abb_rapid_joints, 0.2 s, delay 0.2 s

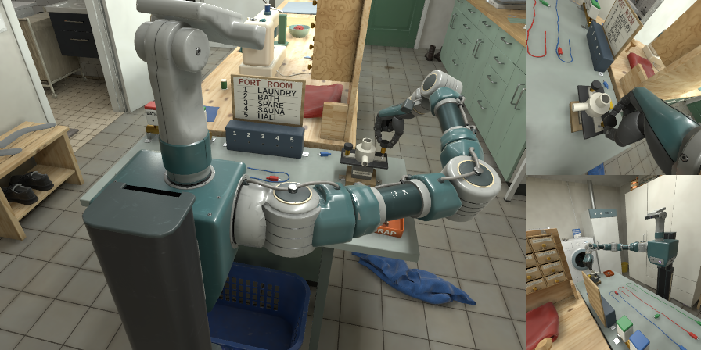R joints 85 65 -70 71 109 -77 -45, 594 -369 1028, 1 1 -100, 64 77 2, 11, tips 15 29 124, 15 64 125, 7 45 63, -10 43 56, -22 42 51. Torso joints 655. Base. Camera -380 -223 1558, 80 18 -58, 22 -97 0
MoveAbsJ [85.4,64.8,-70.2,71.1,109.3,-76.8,-45.3], vmax, fine, tool0;
g_MoveTo 11.2;
Set_thumb [15.0,28.5,124.1];
Set_index [15.2,64.1,125.2];
Set_middle [6.5,45.3,62.8];
Set_ring [-9.9,42.8,56.0];
Set_little [-21.8,41.6,51.1];
Set_torso [654.7];
Set_base [0.0,0.0,0.0];

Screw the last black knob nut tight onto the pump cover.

MoveAbsJ [84.7,64.9,-70.2,71.0,109.2,-76.2,-45.7], vmax, fine, tool0;
g_MoveTo 0.0;
Set_thumb [16.8,45.2,119.5];
Set_index [17.7,48.2,120.3];
Set_ring [-10.0,43.0,55.8];
Set_little [-21.3,41.2,51.1];
Set_base [0.1,0.1,0.0];
